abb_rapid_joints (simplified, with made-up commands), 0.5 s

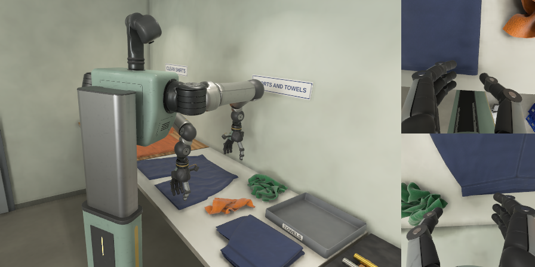R joints 96 30 -119 73 -67 12 75, 620 -264 157, -1 -1 -100, 52 86 -1, 98, tips 0 -60 146, 23 56 147, 0 56 147, -23 56 147. L joints 72 -23 -114 100 -76 -20 -87, 195 -142 68, 0 0 -100, -52 -85 0, 44, tips 0 32 145, 23 -30 147, 0 -30 147, -23 -30 147. Torso joints 843. Base. Camera -782 -659 722, 87 39 -30, 42 -91 5
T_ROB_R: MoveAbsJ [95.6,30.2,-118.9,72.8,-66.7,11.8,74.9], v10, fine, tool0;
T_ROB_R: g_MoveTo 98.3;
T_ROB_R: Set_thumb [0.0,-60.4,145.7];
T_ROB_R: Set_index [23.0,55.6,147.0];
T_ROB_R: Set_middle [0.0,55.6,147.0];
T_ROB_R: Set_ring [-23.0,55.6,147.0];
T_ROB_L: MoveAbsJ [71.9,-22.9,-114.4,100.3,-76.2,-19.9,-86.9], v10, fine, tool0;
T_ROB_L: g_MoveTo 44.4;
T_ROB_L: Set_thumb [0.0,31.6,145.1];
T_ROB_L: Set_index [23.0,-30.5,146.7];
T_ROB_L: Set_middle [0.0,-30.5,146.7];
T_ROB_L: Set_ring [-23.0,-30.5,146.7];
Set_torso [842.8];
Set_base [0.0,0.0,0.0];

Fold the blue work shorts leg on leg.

T_ROB_R: MoveAbsJ [92.1,29.2,-119.2,70.2,-64.2,10.6,74.1], v80, fine, tool0;
T_ROB_R: g_MoveTo 65.4;
T_ROB_R: Set_thumb [0.0,-46.2,144.7];
T_ROB_R: Set_index [23.0,34.3,146.4];
T_ROB_R: Set_middle [0.0,34.3,146.4];
T_ROB_R: Set_ring [-23.0,34.3,146.4];
T_ROB_L: MoveAbsJ [71.1,-22.8,-115.5,99.3,-75.1,-20.5,-88.0], v20, fine, tool0;
T_ROB_L: g_MoveTo 45.0;
T_ROB_L: Set_thumb [0.0,32.1,145.1];
T_ROB_L: Set_index [23.0,-30.9,146.8];
T_ROB_L: Set_middle [0.0,-30.9,146.8];
T_ROB_L: Set_ring [-23.0,-30.9,146.8];
